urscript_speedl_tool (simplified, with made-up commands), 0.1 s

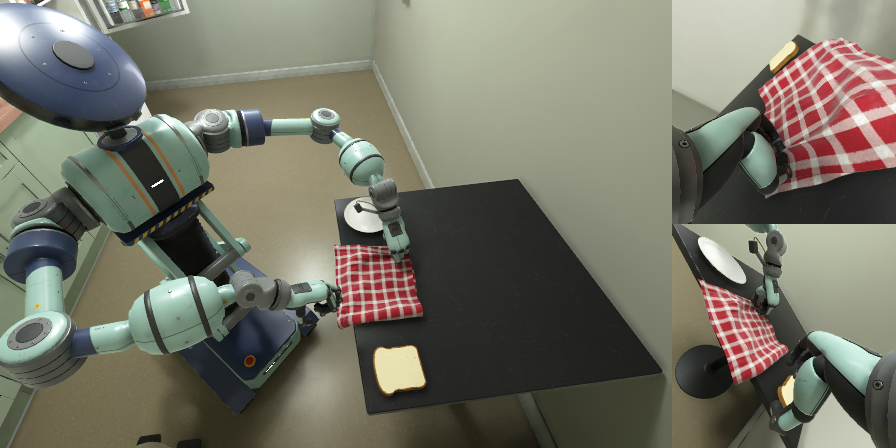R -63 711 347, 30 93 -20, 85 -17 49, 38, tips 15 10 114, 15 83 115, 6 44 74, -10 40 66. L 144 827 589, 15 99 4, -25 0 97, 0, tips 18 -41 106, 19 -55 107, 7 -45 63, -11 -43 56. Camera 826, -4 75 66, 100 5 0

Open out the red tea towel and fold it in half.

right: speedl(in_tool([0.000, 0.000, 0.000, 0.00, 0.00, 0.00]), a=5)
right: rq_move(153)
right: set_thumb([0.000, 0.000, 0.000])
right: set_index([0.000, 0.000, 0.000])
right: set_middle([0.000, 0.000, 0.000])
right: set_ring([0.000, 0.000, 0.000])
left: speedl(in_tool([0.000, 0.000, 0.000, 0.00, 0.00, 0.00]), a=5)
left: rq_move(236)
left: set_thumb([-0.005, 0.071, 0.005])
left: set_index([-0.010, -0.071, 0.010])
left: set_middle([0.000, 0.011, 0.037])
left: set_ring([0.001, 0.011, 0.027])
